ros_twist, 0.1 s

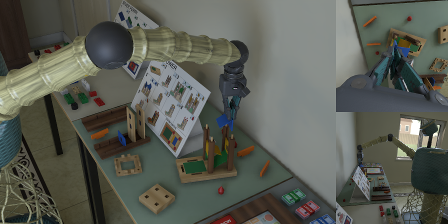R 881 -360 261, 0 0 -100, -97 23 0, 4. Base. Camera 216 -1400 1140, 31 75 -58, 92 -39 -2

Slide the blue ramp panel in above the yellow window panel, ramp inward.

twist: {linear: {x: 0.001, y: 0.002, z: -0.008}, angular: {x: 0.00, y: 0.00, z: 0.00}}
gripper: {position: 0.000}
cmd_vel: {linear: {x: 0.000, y: 0.000}, angular: {z: 0.00}}
